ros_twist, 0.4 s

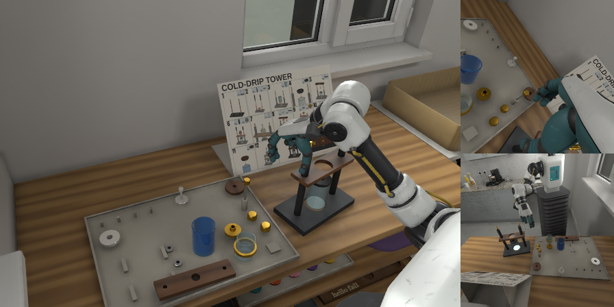R 460 -319 245, 0 0 -100, 99 12 0, 61, tips 15 9 124, 24 85 125, 6 85 125, -10 40 66, -22 39 60. Base. Camera 26 316 825, 57 -57 -60, -69 -72 4

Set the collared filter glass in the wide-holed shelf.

twist: {linear: {x: 0.006, y: 0.181, z: -0.142}, angular: {x: 0.00, y: 0.00, z: 0.50}}
gripper: {position: 0.061}
thumb: {thumb_x: 0.000, thumb_y: 0.000, thumb_z: 0.000}
index: {index_x: 0.000, index_y: 0.000, index_z: 0.000}
middle: {middle_x: 0.000, middle_y: 0.000, middle_z: 0.000}
ring: {ring_x: 0.000, ring_y: 0.000, ring_z: 0.000}
little: {little_x: 0.000, little_y: 0.000, little_z: 0.000}
cmd_vel: {linear: {x: 0.000, y: 0.000}, angular: {z: 0.000}}
